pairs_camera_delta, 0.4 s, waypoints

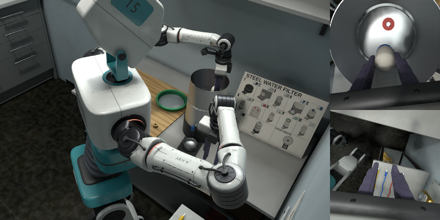R 170 177 1089, -5 75 66, 84 39 -38, 32. L 239 -86 1390, -5 75 66, 20 -64 74, 47. Base. Camera 1119, 5 -75 -66

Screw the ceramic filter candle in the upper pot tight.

R: position x=+0 y=+0 z=+0 | L: position x=+0 y=-2 z=-1 rotation rx=+1.1 ry=-17.4 rz=-14.9 grip=+15 | base forward=+0 left=+0 turn_left=+0.0
